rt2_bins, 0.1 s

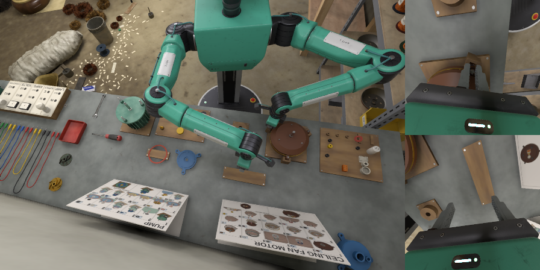R 632 46 934, 0 0 -100, 93 -36 0, 80. L 423 196 856, 0 0 -100, -88 47 0, 12. Base. Camera 864 -38 1810, -38 -11 -92, -2 99 -12

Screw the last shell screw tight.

0 128 128 128 128 128 128 69 129 128 128 128 128 163 227 128 128 128
